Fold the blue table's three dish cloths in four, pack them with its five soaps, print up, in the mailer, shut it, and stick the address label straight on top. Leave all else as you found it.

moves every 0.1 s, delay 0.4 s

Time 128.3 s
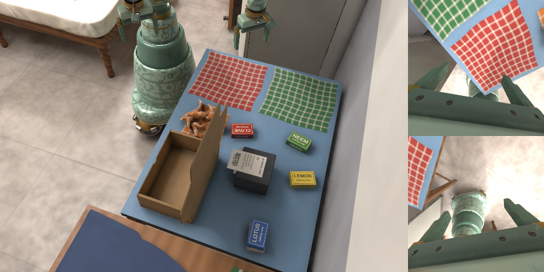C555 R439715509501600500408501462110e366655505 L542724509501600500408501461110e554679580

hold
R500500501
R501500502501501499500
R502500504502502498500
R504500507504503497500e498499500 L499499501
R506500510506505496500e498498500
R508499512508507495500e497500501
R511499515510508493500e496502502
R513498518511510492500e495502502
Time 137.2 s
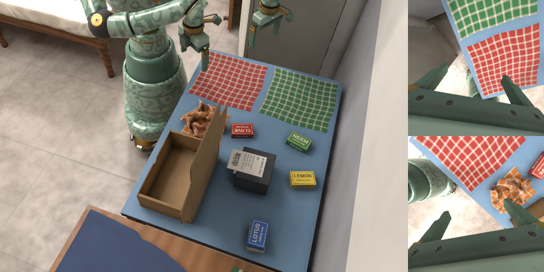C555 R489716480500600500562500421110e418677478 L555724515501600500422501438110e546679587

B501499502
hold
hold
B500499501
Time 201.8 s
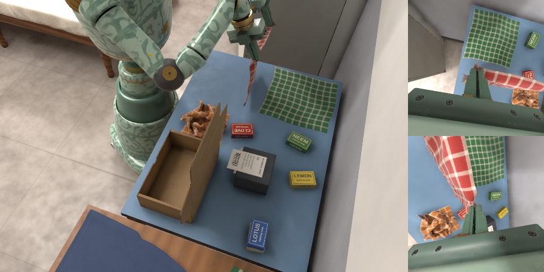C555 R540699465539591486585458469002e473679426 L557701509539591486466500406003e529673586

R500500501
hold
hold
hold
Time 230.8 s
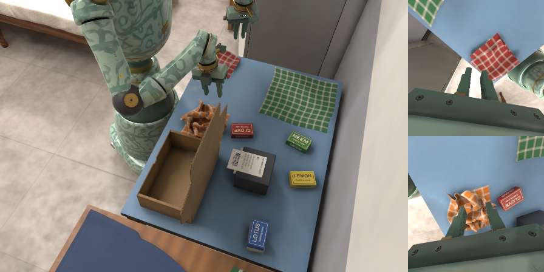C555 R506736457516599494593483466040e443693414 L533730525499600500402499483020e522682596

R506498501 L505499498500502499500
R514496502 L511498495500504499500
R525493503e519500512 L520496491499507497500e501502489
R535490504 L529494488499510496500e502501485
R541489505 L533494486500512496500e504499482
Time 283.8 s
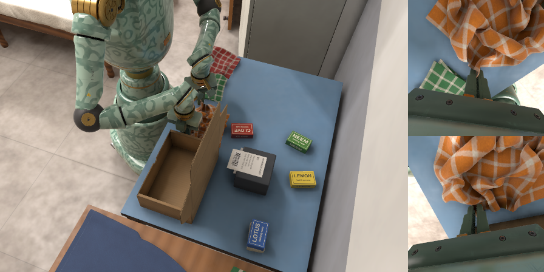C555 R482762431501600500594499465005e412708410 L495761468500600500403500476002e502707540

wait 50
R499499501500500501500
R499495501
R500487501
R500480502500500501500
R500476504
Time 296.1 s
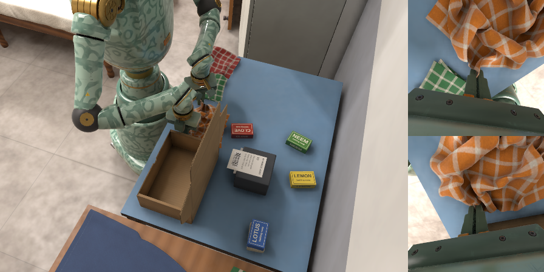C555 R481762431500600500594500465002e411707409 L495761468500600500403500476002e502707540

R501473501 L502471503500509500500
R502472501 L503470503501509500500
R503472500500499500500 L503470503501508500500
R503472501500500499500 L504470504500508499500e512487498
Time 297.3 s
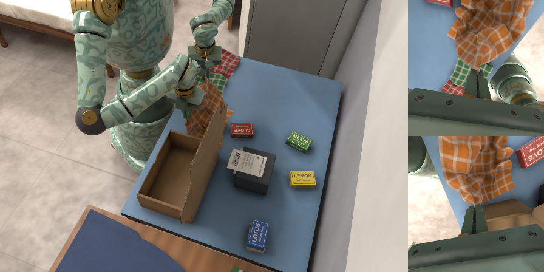C555 R484733432504600498594496466002e420694398 L500729472504600499400504506002e516693540

R508473501499500497500 L509472508500506497500
R508473501499500497500 L509472508500506497500
R508473501499500497500 L510472508500507497500
R508473501499500497500 L510471508500507497500
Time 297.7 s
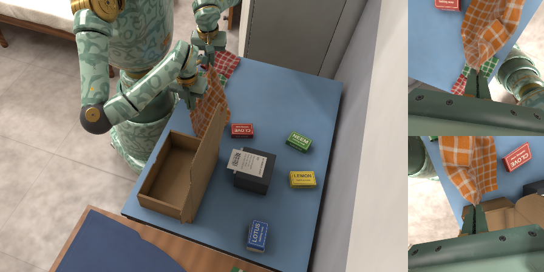C555 R488722432508600497594491466002e425688395 L505717476509600497402509516002e524682542

R509474501499500497500e514487497 L510472508500506497500e511472508
R510475502499500497500 L511474509499506497500e510475511
R513480506499500497500 L515480512499505497500
R517485510499500497500 L518485514499503496500
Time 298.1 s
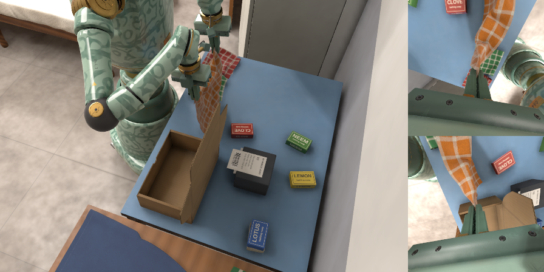C555 R491710432513599495593486467002e431681392 L509705479513599496404514526002e530671544

R521490513499500496500e524491504 L522490516499501496500
R524493515498500495500 L525493517499500496500
R525494515498500495500 L525494518499500496500
R524494515499500495500 L525494518499500495500e506495525
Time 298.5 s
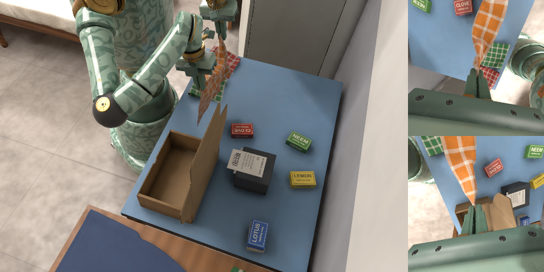C555 R498700435518598494592481467002e441674391 L516694484518598493408520533002e535660551

R523494516499500495500 L525494518498500495500e505496525
R524494516498500495500 L525494517498500495500e504501524
R524494516498500495500e524493511 L525494518499500496500e503504522
R524494515498500495500 L525494518499500496500
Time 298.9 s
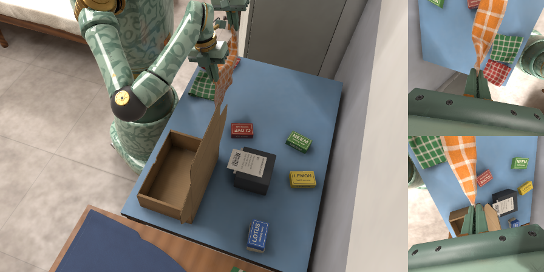C555 R508697441524597491591475467002e452673395 L527691492524597491409526533002e538659562

R524494514499500495500 L524495517499500495500
R524495513499500496500 L525495515499500495500
R526497510499500496500 L527496511498500496500
R528499506498500496500 L528499507498500497500
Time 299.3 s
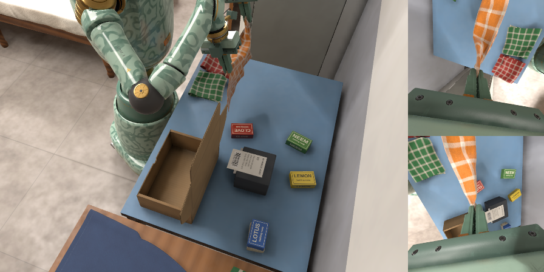C555 R518695447530595489589468468002e460672399 L537689499529595489411531533002e539659569

R529501501499500496500e512514517 L529502502499500496500e497518502
R529503498499500496500e510518518 L530503498499500496500e496520496
R529504496499500497500e510517518 L530503497499500497500e496519494
R530504496499500497500 L531503497499499497500
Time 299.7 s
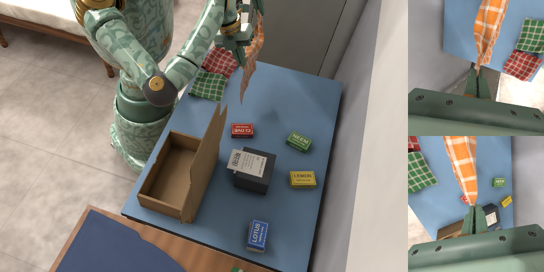C555 R529693452535593487587463468002e469671405 L548687505535593487413537532002e539662578

R531503497498500496500 L531503497498500496500
R530503497498500496500 L530503496498500496500
R530504497499500496500 L530503496499500496500
R530503496499499496500 L530502496499500496500
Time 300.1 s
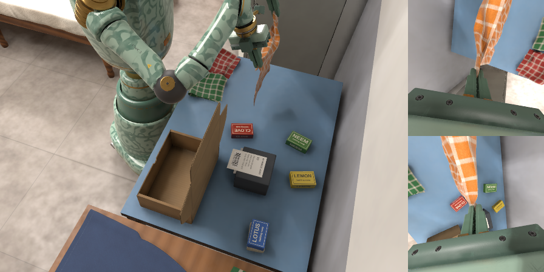C555 R544695451539591486586459469002e476679415 L564689504539591486415542531002e538671576

R530503496499499496500 L530503496498500497500
R531503496499500496500 L530503497498500497500
R531503497499500496500 L530502497498500496500
R530502496498500497500 L530502496499500496500
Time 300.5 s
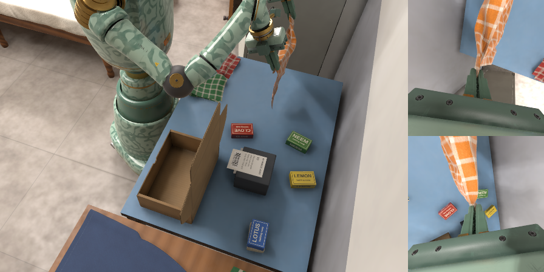C555 R556696450542589485584455469002e479681421 L575690503543589485416545531002e536676573

R529503496498500497500 L530502496499500496500
R526502496499500496500 L527501496498500497500
R519502497 L520500497498500497500
R513500498499500498500 L512500498
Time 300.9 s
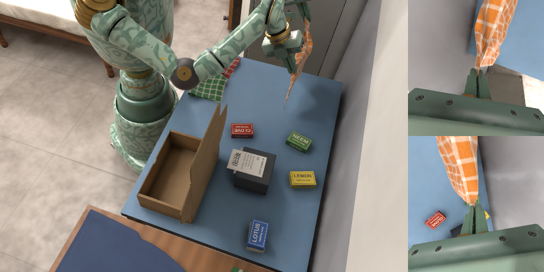C555 R571698448546587483582451471002e486679429 L591692502547587483418549530002e536677569

R506500499 L505499498
R501499499500500499500
hold
hold
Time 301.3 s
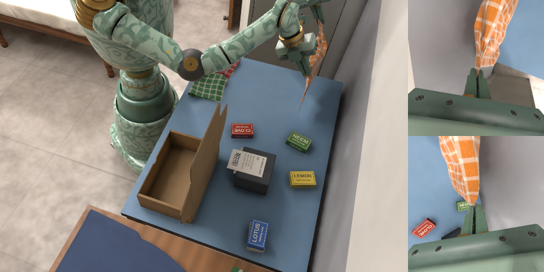C555 R580699447549585482580448471002e488677433 L600693501549585482420552529002e536675567

hold
hold
hold
hold
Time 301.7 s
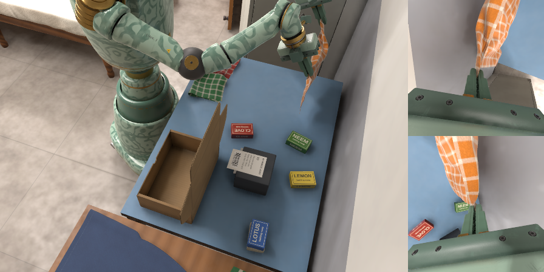C555 R581699447550585482580447471002e489676434 L600693500550585482420553529002e536675566

hold
hold
hold
hold
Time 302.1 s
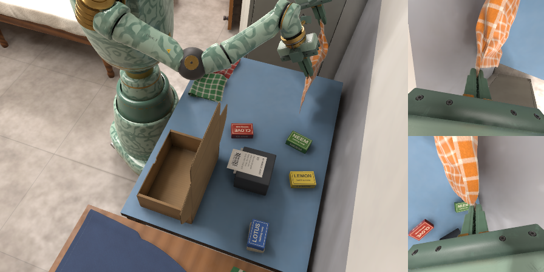C555 R581699447550585482580447471002e489676434 L600693500550585482420553529002e536675566

hold
hold
hold
hold
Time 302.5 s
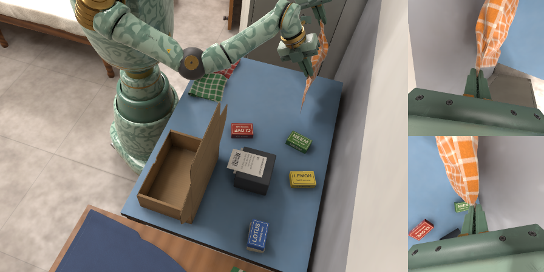C555 R581699447550585482580447471002e489676434 L600693500550585482420553529002e536674566

hold
hold
hold
hold
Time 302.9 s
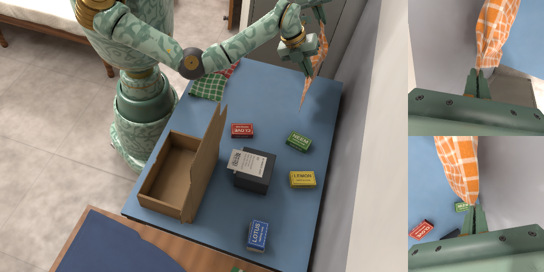C555 R581699447550585482580447471002e489676434 L600693500550585482420553529002e536674566

hold
hold
hold
hold
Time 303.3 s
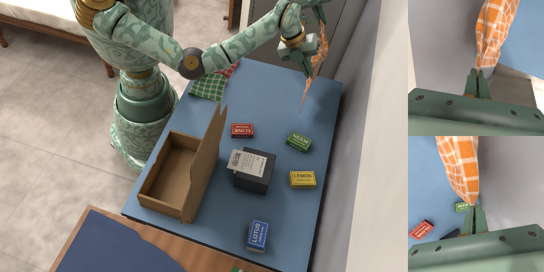C555 R581699447550585482580447471002e489676434 L600693500550585482420553529002e536674566

R502500499 L502502500
R504501498 L505506499
R508502497 L509510498
R511503495 L512514497
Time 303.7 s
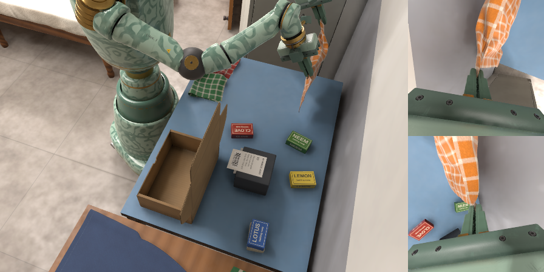C555 R581699447550585482580447471002e489676434 L600693500550585482420553529002e536674566

R510505496 L511516497
R506507496 L507517499
R499510500500501500500 L499518501500500500500
R492514503 L492518504500500501500
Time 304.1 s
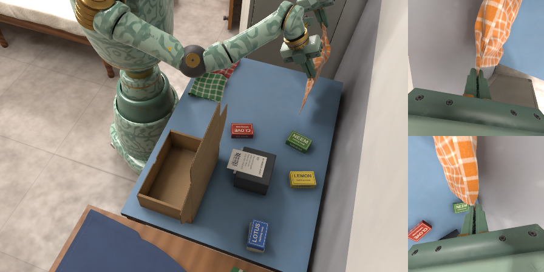C555 R584700446550585482580447471002e490675435 L603697500550585482420553529002e536675565

R486516505500500501500 L486517506500500502500
R483517506501500502500 L483516506501500502500
R481517507501500504500 L482516507502500503500
R481516507501500504500 L481516507502500504500
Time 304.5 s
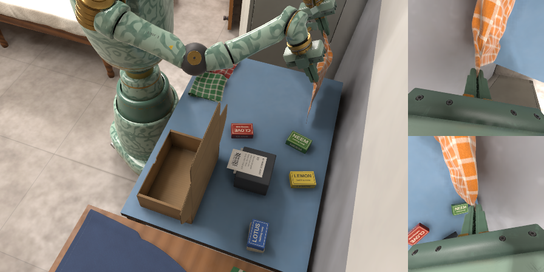C555 R585704445549585482580448470002e491674436 L605705499549585482420552529002e535677564

R481515507502500504500 L481516508501500504500
R480515507502500504500 L480515507501500504500
R480515507502500505500 L480515507502500504500
R481516507501500505500 L481516507502500505500
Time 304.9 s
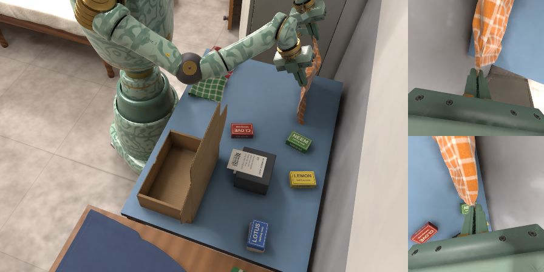C555 R577712448546587483582451470002e486683433 L597713502545588483418548530002e533684569

R481516507501500504500 L481516507502500505500
R481516507502500504500 L481516507502500504500
R481515507502500505500 L481515507502500504500
R481516507502500505500 L481516507502500505500
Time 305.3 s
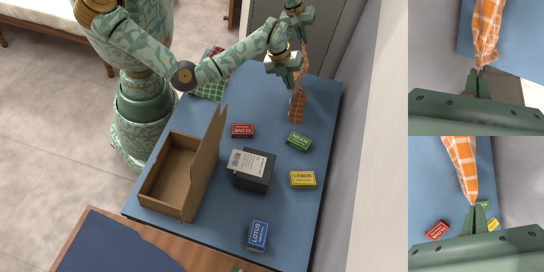C555 R570718451541590485585457469002e483687432 L590719505541590485416544531002e531688573

R482517507502500505500 L482517507502500505500
R482517506502500505500 L482517507502500505500
R482518506502500505500 L482517507502500505500
R482518507501500506500 L482518506502500506500
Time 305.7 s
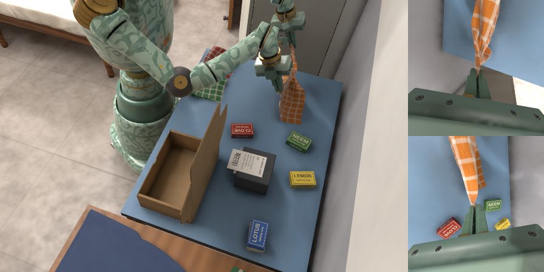C555 R562726454535593487587463468002e479692431 L582726508535593487413537532002e529692576

R482518507501500506500 L482518506502500506500
R482517507502500505500 L483517506502500505500
R482517506502500505500 L482517506502500505500
R482517506502500505500 L482517507502500506500
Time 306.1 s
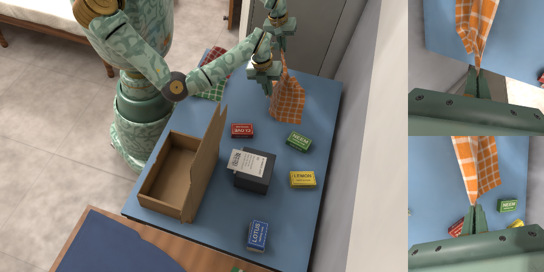C555 R554734457528596490590471467002e476697430 L574734511528596490410530533002e526696579

R482518507502500506500 L483518507502500506500
R483517507502500506500 L483518507502500505500
R483517506502500506500 L482517506502500505500
R483518506502500506500 L482517506502500506500
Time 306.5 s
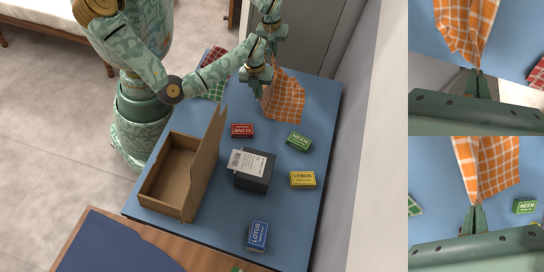C555 R545742460519598493592479466002e471701431 L565743514519598493408520534002e523700582

R482518506502500506500 L483518506502500506500
R483517506502500506500 L483519506502500506500e491509501
R484517506502500505500 L484517506502500506500
R485516505502500505500 L485516505502500505500
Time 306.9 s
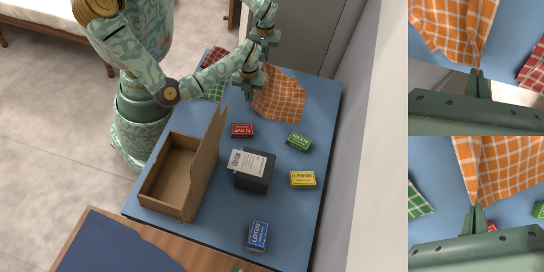C555 R539749462512599496593488466002e469704431 L559750516512599496407513534002e521702584

R489511504502500504500 L489512504501500504500
R493507503501500503500 L493508503501500503500
R496503501 L497503501
hold
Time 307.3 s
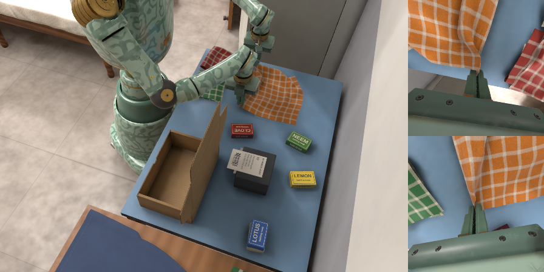C555 R531758465502600499594497466002e466707432 L551759519502600499406503534002e517706584

hold
hold
hold
R500500500 L499499501
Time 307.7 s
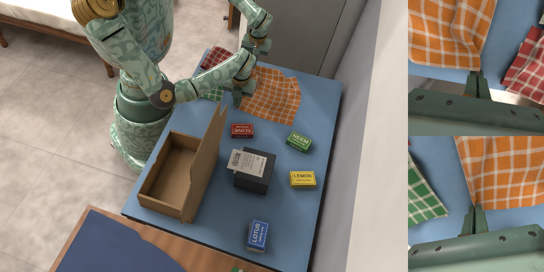C555 R529760466500600500594500466002e465708432 L549761520500600500406500534002e516707585

R499499500 L498498502
R498497500 L498497502
R498495500 L498496502
R499495500 L498497502
R499496499 L498498502
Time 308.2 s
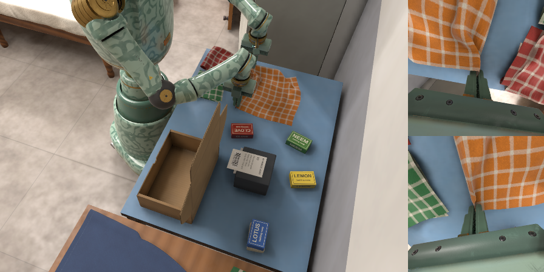C555 R529759466500600500594500466002e465708432 L549761520500600500406500534002e516707585

hold
hold
hold
R500500500500500499540 L500499501500500499540
